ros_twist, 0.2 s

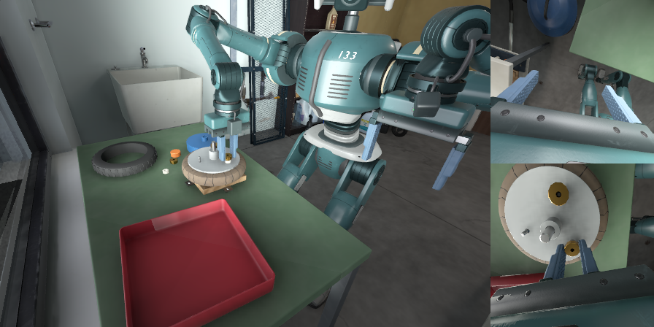R 430 -59 86, 0 -1 -100, -100 10 0, 24. L 328 320 195, -2 1 -100, -1 -100 -1, 110. Base. Camera 781 415 412, -57 -64 -52, -76 65 3

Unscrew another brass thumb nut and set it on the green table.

right_twist: {linear: {x: 0.000, y: 0.000, z: 0.000}, angular: {x: 0.00, y: 0.00, z: 2.05}}
right_gripper: {position: 0.018}
left_twist: {linear: {x: 0.000, y: 0.000, z: 0.000}, angular: {x: 0.00, y: 0.00, z: 0.00}}
left_gripper: {position: 0.110}
cmd_vel: {linear: {x: 0.000, y: 0.000}, angular: {z: 0.00}}
